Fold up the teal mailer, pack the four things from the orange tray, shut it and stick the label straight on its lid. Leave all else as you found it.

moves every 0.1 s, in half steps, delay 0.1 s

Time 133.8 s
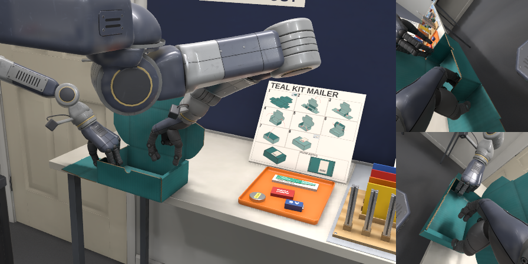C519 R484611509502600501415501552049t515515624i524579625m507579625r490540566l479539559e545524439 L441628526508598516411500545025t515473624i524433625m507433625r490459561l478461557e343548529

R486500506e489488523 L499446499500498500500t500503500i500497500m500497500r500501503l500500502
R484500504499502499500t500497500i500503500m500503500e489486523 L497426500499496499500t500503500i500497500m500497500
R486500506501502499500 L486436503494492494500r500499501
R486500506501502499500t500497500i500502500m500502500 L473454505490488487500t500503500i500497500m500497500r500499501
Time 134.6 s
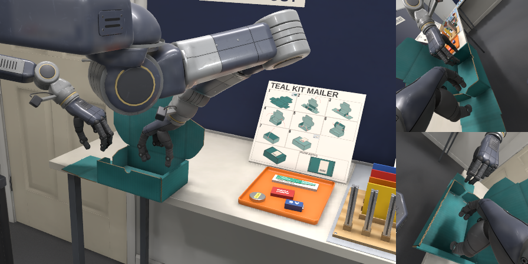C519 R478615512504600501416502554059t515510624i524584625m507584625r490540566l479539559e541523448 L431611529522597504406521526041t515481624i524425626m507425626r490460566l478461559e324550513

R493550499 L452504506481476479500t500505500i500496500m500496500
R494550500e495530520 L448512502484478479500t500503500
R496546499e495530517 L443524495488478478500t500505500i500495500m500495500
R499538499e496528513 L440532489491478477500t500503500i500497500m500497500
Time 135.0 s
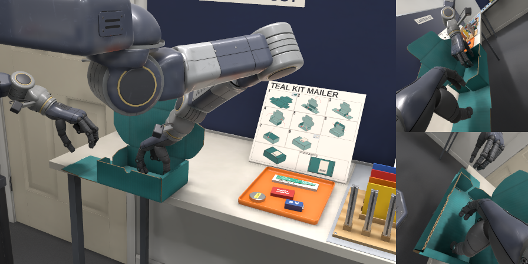C519 R477626513504600501416503554059t515510624i524584625m507584625r490540566l479539559e540530452 L420613530539592498408539506050t515486624i524420626m507420626r490460566l478461559e315564491

R499530499 L442538482494480477500t500506500i500495500m500495500
R500524497 L447540479496484479500e495522414
R500520497 L454538478496486482500t500505500i500496500m500495500e478464468
R503526497 L457538484497486486500e473440502
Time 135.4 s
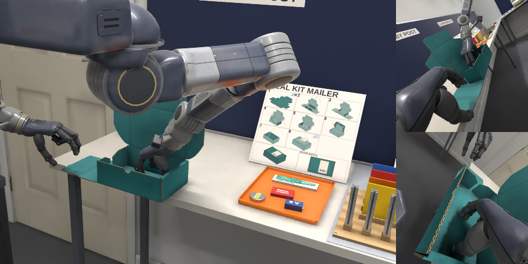C519 R476630513503600503416501554058t515510624i524582625m507584625r490540566l479539559e540533453 L410620527553585500415553493060t514491625i524416626m507416626r490460566l478461559e313571473

R504528496i500503501 L469528492498488490500e483456509
R506528494i500505501m499502500 L487512499i500499500e493480507
Rm499502501
Ri500506502m499503501
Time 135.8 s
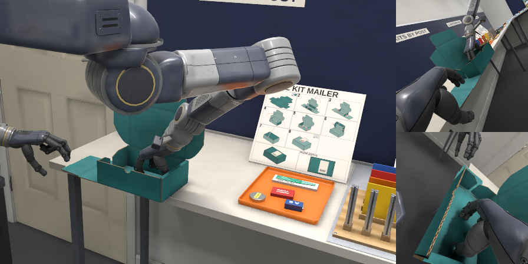C519 R476631513502600503416500554058t515509624i523580624m506583625r490540566l479539559e540535453 L404625525558582503419558486065t514493625i524414626m507413626r490460566l478461559e310562473

Rt501501501i501507502
Ri501508501m500503501
Ri501509501
L501500504
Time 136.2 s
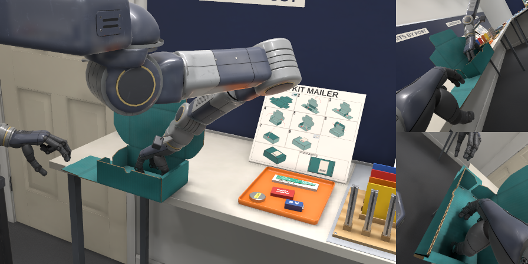C519 R476630513502600503416499554058t515510624i524581625m506585626r490540566l479539559e540536452 L405625525558582503419557487065t514493625i524413626m507413626r490460566l478461559e310562473

R506530494497500494500i501510500
hold
Ri500511500 L501498501
Ri500511500
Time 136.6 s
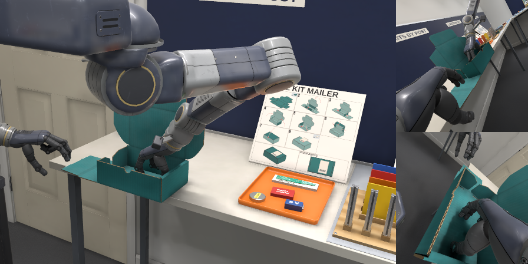C519 R476630513502600503416500554058t515510625i524581625m506585625r490540566l479539559e540535452 L405625525558582503419557487065t514493625i524413626m507413626r490460566l478461559e310562474

Ri500512500 L500500503t501501500i500498500m500499500
Rm501500500 L489506509501500499500
Ri500513500 L476512516503502497500t500504500i500496500m500496500
Rt501499500 L465518522504504496500t500504500
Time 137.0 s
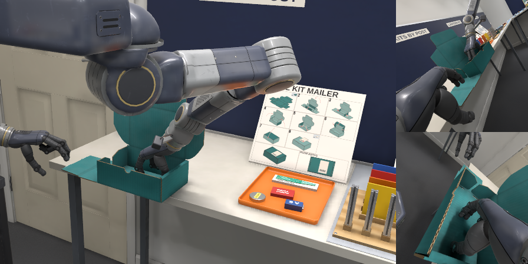C519 R476630513502600503416500554058t515510625i524582625m506586625r490540566l479539559e540535452 L402626527558581504420558488068t515495625i524411626m507411626r490460566l478461559e310563473

Ri500514500m500499500 L458522529504504496500t500504500i500496500m499496500
Rt501498500 L455526532504504496500t500504500i500496500m499496500
Rm500498500 L458528529504504496500t500505500i500496500m500496500e516532504
Ri501515500 L466538523503502497500t500504500i500496500m500496500e517534505
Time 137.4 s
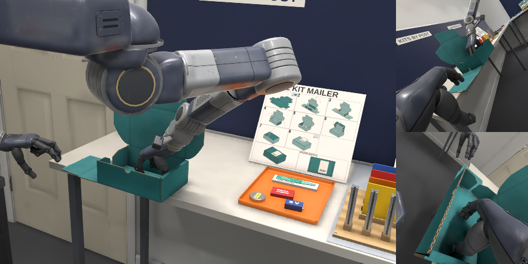C519 R476630513502600503416500554058t515510624i523582625m506585625r490540566l479539559e540535452 L393631533561579505422561492078t515500625i524406626m506407626r490460566l478461559e312567474

L478550517501502499500t500504500i500496500m500495500
Ri501516500 L490562510t500503500e530548507
Rt501497500 L501570501500500500500t500503500i500498500
Ri501516500 L518560490
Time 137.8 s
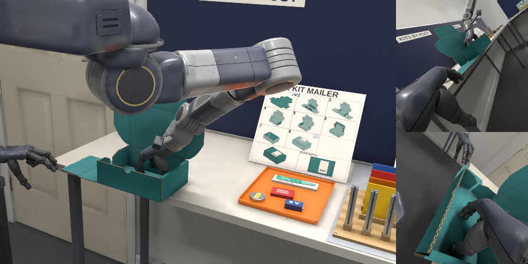C519 R476630513502600503416500554057t515511624i524582625m507584625r490540566l479539559e540535452 L389645536563578505423563493089t515505625i524401626m506401626r490460566l478461559e319579475

Ri501517499 L531542485
Rt501496500 L538518481
L541494481e497502486
Ri501518499m500501500 L528468488e484484487
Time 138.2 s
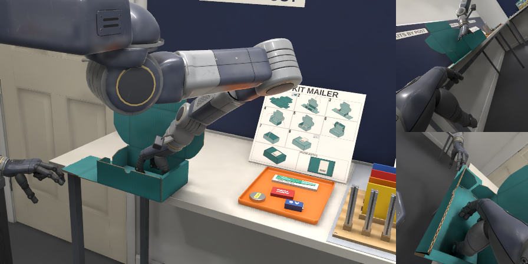C519 R476630513501600503416499554057t515511624i524583625m507584625r490540566l479539559e541536452 L397649531563578505422563493090t515506625i524401626m506401626r490460566l478461559e321583473

Rt501495501 L513448496t500499500e477472489
L510438504500504503500t500495501i499502500m500502500e476464502
L511436511500510506500t500488502i499506501m500506500r500500498l501500498e476460521
Rt501495500i501516499 L517438517500516508500t501475502i499512502m500512500r500500497e479454547
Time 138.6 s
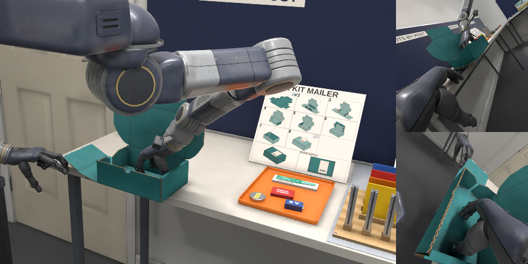C519 R476630513502600503416500554061t515510625i524587626m507584625r490540566l479539559e540535452 L400636532561579503421561496082t515501626i523403626m506405626r490460565l479461559e316576474

Rt501497500i500510499m500499500 L524440521499522513500t501473500i499513501m500512499r500500497l501500497
Rt500506500i500497500m500497500r500500499l500500499 L533440524500524514500t502467495i499517500m500515498r500500497
Rt501515499i499489500m500493499r500500497l501500498 L540442522500526511500t501477494i500514499m500512498r500500497l500500498
Rt501525497i499483500m499489498l501500497 L546444522502526510500t499514499i501501498m500500501r500499503l500500502e515472573
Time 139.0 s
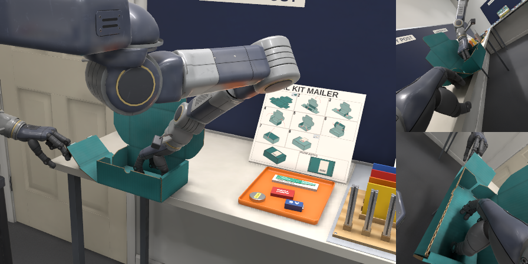C519 R476631513502600503416500554064t515508625i524592625m507583625r490540565l478539559e540535453 L405625535554584494416554509032t516468624i522421627m506422624r490460562l479460556e314567486

Rr500500497 L550448521503526508500t498518502i501501499m500500502e523482570
Rt502520498m500497500r500500497l501500497 L554454519503524508500t499524501i501492499m500490501l500500503e532492568
Rt501508499i499485500m500503501r500500497 L557460519502524510500t500507500i500499500m500496501r500500502e539490569
Rt501497500i499488500m500506501r500500497l500501498 L560464513502524510500t500507500i500495500m500491500e545480574
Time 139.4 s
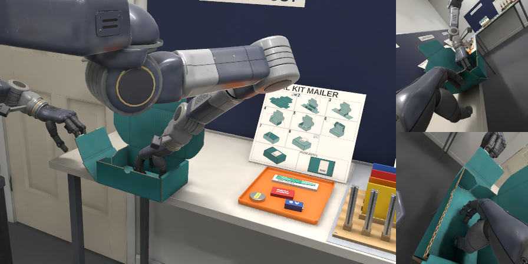C519 R475631513502600503416500554043t515524623i524591625m506574624r490540561l479539555e540535453 L416613539546588485417548527051t515486624i524419625m506420626r490459565l479461559e319563502

Rt501494501i499489500m500506501r500501497l500500498 L562466508503524508500t500502500i500498500e545474569
Rt501493502i500491501l500501498 L562472494504516504500e537480550
R511528491t501492502i500492501m500503501r500501499l500501499 L562478479501508501500e527490532
Rt500491502i499493501r499501501l500501501 L562488471499504496500m500499500e526506522
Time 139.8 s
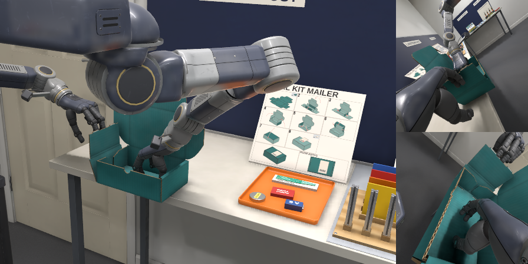C519 R475631514502600503416500555048t515522623i524589625m506580625r490541558l479540553e540535453 L430606538538590480419543541058t515489624i524417625m506414626r490459566l479460559e331557518

Rm500503500r499500502l500500502 L562498468497500494500m500500499e521512515
Rt500490501i499494500r500500503l500500503 L558512470497500494500e523522511
Rr500500503 L552522475499500493500m500501500e526530508
Rt500490501l501499502 L542534480
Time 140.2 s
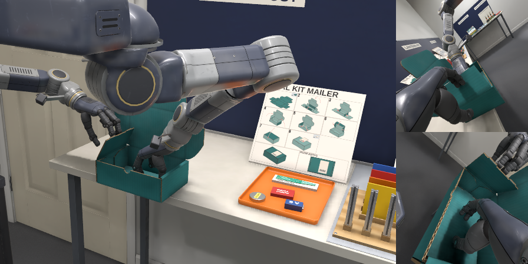C519 R475631514502600503416500554049t515521623i524588625m506582625r490541561l478540556e540535454 L442608531542588478422548540057t515489624i523419625m506415625r490459566l479460559e336562521

Rt500490501r500500502l501499502 L534540483500500497500t500499500i500499500m500502500
Ri500495501 L522540488501500501500t500495500i500502500r500500499
Rr500499502 L513536493503500508500t500490500i500505500m500504500r500500497l500500498
Rt500489501l500500501 L508526497509500517500t501481497i499510499m500508499e513476521
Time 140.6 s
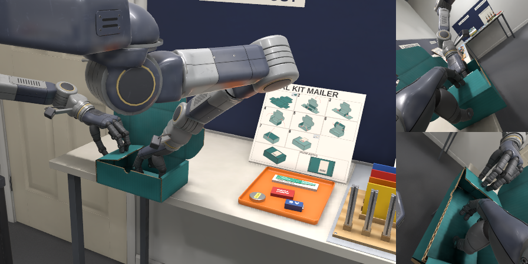C519 R475631514502600503416500554049t515521623i524589625m506582625r490541563l479539557e540535454 L447615529542588478422547540053t515486624i523419625m506417625r490459565l479460559e339567521

L506518500514500525500t501480497i499512499m500510499r500500497l501500497e516446535
L504512499515500531500t501487498r499500497
L507510499516500532500t499500500i500503500m500500501l501499498
L508510497517500534500t499505501i501499500m500497501r500500497l500500498
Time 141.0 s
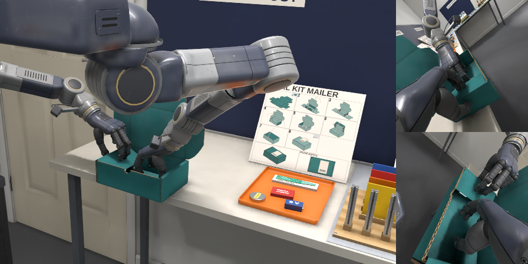C519 R475631514502600503416500555050t515521623i524588625m506583625r490540564l479539558e540535453 L447620529521597489414524545032t516474623i523427625m506426624r490460561l479460556e345553529

L508512497517498534500t499504500e556416540
L507514499517498534500t500499500i500499500m500501499r500500501l500501500e570412537
L506512497517500534500t500502500i500499500m500504500r500500506l500501505
L504510499516500532500t500498500i500501500m500501500
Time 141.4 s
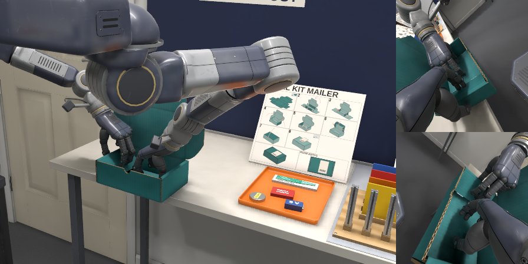C519 R475631514502600503416499555049t515521623i524588625m506583625r490540564l479539558e540535453 L448622528496600502411495546036t515477624i523425625m506424624r490460562l479461556e360535537

L503510500516500530500t500495500i500503500m500502500r500500502l500500502
L501508501513500524500m500501500
L499506501510500518500t500496500i500503500m500502500r500500498l500499498
L497506503506500511500t500496499i500503500m500503500
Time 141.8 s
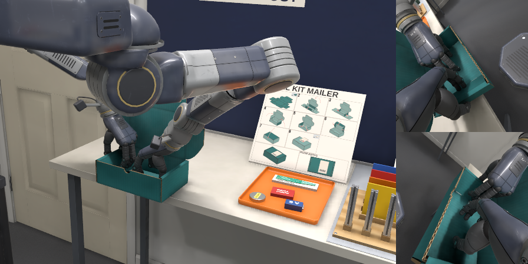C519 R475631514502600503416499555049t515521623i524589625m506583625r490540564l479539558e540535453 L447624529477597512414474544030t515472624i524428625m506426625r490460564l478461558e373525539

L496506504503500506500
L496504504i500503500m500502500
L496504504500500500500t500498500m500502500
hold
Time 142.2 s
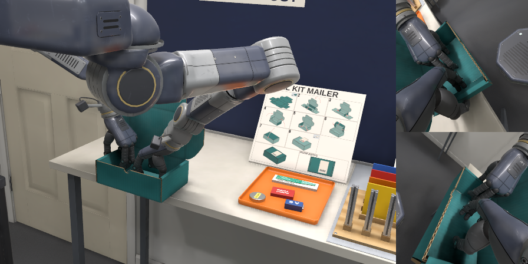C519 R475631514502600504416499555049t515521623i524589625m506583625r490540564l479539558e540535453 L446624529475596513415472544026t515470623i524429625m506427625r490460563l478460557e374524539

Li499503500
hold
hold
L496504504499500499500
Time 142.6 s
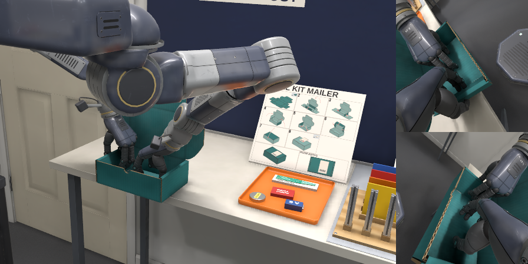C519 R475631514502600504416499555049t515521623i524589625m506583625r490540564l479539558e540535453 L446624529475596513414472544025t515468623i524429625m506428625r490460563l478460557e374525539

L493506504
L492506506499500496500e484502499
L492504506497500494500
L492504506497500494500
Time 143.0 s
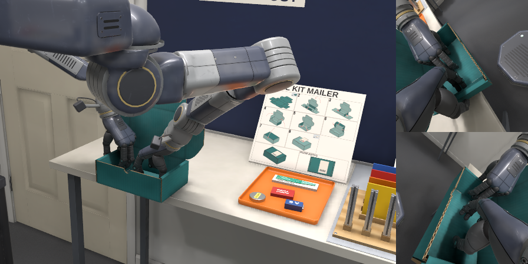C519 R475631514501600504416499555049t515522623i524589625m506583625r490540564l479539558e540535453 L446624529479597511414476544025t515468623i524428625m506427625r490460563l478460557e372526539

L494504506496500493500
L496502504497500494500
L496502504497500494500
L497502503497500494500
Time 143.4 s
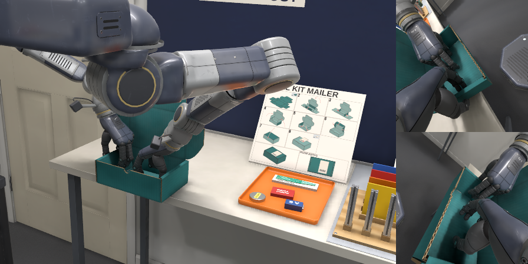C519 R475631514501600504416499555049t515522623i524589625m506583625r490540564l479539558e540535453 L445624530484598508412483545026t515468623i524428626m506427625r490460563l478460557e366529538

L497500503497500492500
L494500503494500486500
L494498503490500482500t500499500i500505499m500504499
L494498503490500479500
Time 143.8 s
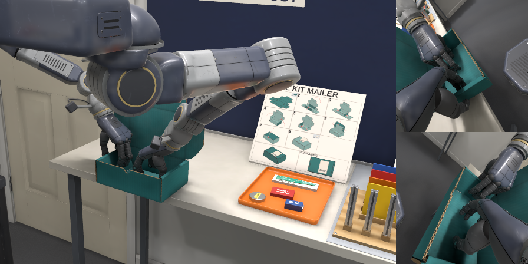C519 R475631514501600503416499555049t515522623i524589625m506583625r490540564l479539558e540535453 L445624530492600504411491546025t515468623i524428626m506427625r490460563l478460557e361533537

L496498501491500480500t500499500i500505499
L497498503493500487500t500499500
Lt500499500i499505499m500503499
Lt500498499m500504499
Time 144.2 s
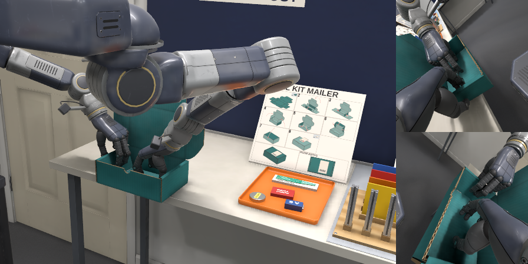C519 R475631514501600504416499555049t515521623i524589625m506583625r490540564l479539558e540535453 L445624530504600498411504546023t516467623i524429625m506429625r490460563l478460557e352543534

L500498500499500499500t500497499i499506499
Lt500496499i499506499m500504499r500499499
Lt500496499i500507499m500505499l501500499
Lt500496499
Lt500495499i499508499m500506499
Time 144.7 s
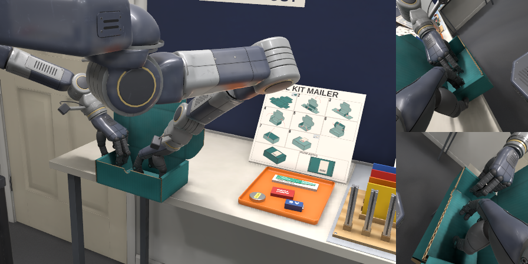C519 R475631514501600503416499555049t515521623i524589625m506583625r490540564l479539558e540535453 L445624530505600497411505546017t516463622i524431625m506430625r490459562l479460556e351544534

L500500500501500501500t500494498i499509498m500507498
L503498500t501493498i499510498m499508498r500500499
L504498499503500503500t501491497i499511497m499508497l500500499e511484506
L504498499501500504500t501489496m499508497
L504498499501500504500t501487495m500508497
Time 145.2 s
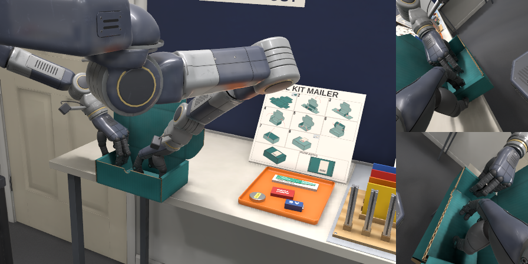C519 R475631514501600503416499555049t515521623i524589625m506583625r490540564l479539558e540535453 L445624530503600499411503546016t516463622i524432625m506432625r491459561l479460556e353542535

L506496497503500503500t501486495i499510497r499499499l500499499
L507496496503500503500t502485494i499511497m500508497r499499498
L507496496501500504500t501492497i499505499m500504499r500500499
L507496496501500504500t500499500i500499500m500499500r501501501l500501501
